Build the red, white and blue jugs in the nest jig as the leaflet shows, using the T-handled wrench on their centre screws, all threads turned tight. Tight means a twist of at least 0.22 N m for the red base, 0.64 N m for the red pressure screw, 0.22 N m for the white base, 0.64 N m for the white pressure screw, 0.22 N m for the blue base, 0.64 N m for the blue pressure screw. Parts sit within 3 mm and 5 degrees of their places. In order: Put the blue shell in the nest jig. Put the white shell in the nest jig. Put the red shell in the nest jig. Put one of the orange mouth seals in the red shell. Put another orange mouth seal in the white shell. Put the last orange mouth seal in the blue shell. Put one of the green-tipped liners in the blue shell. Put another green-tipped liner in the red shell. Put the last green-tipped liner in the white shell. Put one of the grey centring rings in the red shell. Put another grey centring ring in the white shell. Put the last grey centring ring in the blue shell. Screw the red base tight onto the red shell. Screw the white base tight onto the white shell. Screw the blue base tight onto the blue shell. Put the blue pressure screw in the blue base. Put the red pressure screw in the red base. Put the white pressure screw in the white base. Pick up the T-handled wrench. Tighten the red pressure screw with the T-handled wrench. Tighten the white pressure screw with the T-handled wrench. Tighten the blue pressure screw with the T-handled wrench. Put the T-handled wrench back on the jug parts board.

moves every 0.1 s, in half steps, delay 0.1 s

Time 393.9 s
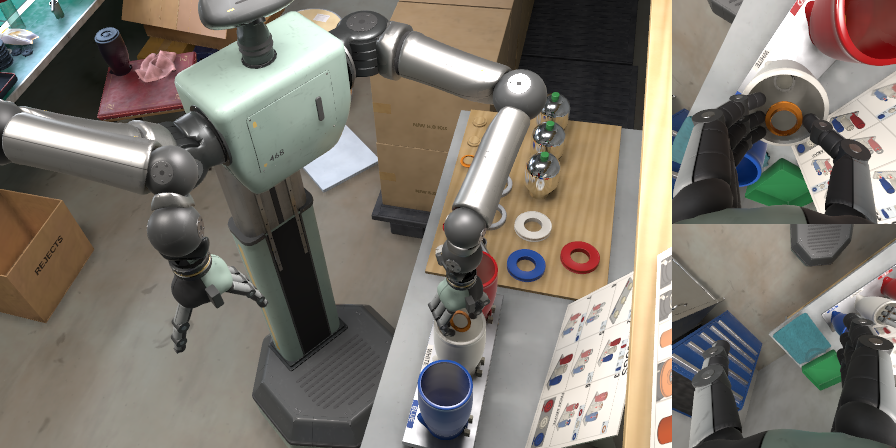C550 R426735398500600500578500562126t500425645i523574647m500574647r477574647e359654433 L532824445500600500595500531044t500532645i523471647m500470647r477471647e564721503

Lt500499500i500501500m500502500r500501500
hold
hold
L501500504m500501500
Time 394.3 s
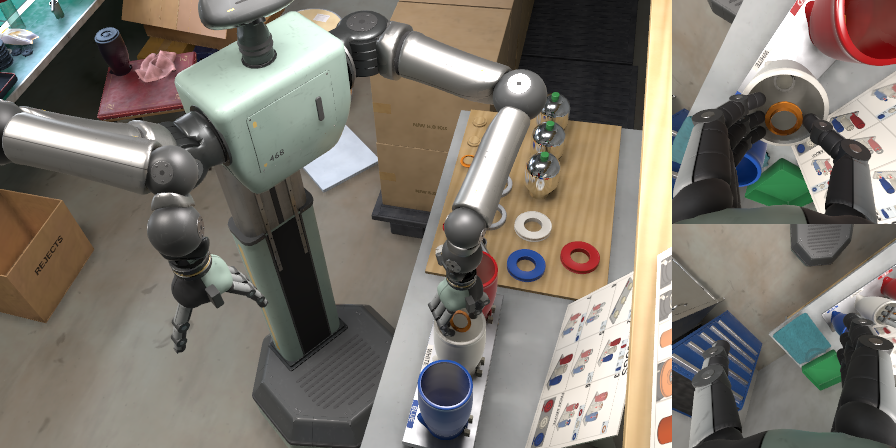C550 R426735398500600500578500562126t500425645i523574647m500574647r477574647e359654433 L532824445500600500595500531043t500531645i523471647m500471647r477471647e564721503

L501502504t500501500i500499500m500499500r500499500
Lm500498500
Lt500502500i500498500m500498500r500498500
L499498502t500502500i500498500m500498500r500498500
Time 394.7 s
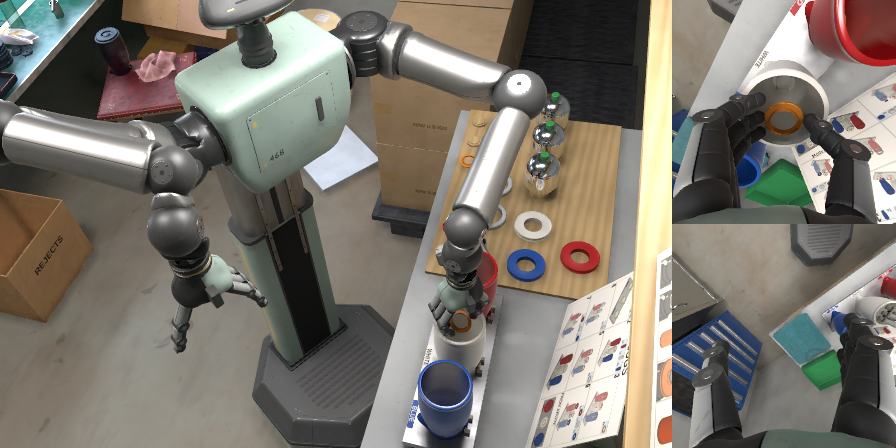C550 R426735398500600500578500562126t500425645i523574647m500574647r477574647e359654433 L532825445500600500595500531045t500532645i523470647m500469647r477470647e564722503

Lt500502500i500497500m500498500r500497500
Lt500505500i500494500m500495500r500494500
Lt500506500i500494500m500494500r500494500
Lt500505500
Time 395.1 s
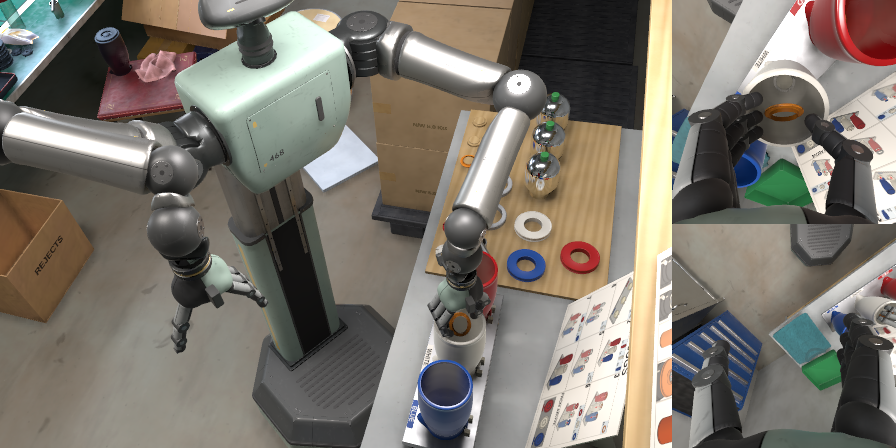C550 R426735398500600500578500562126t500425645i523574647m500574647r477574647e359654433 L532824445500600500595500531053t500536645i523465647m500465647r477465647e564722503

Lm500498500
hold
hold
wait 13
L499492504500514500500t500503500i500496500m500497500r500496500
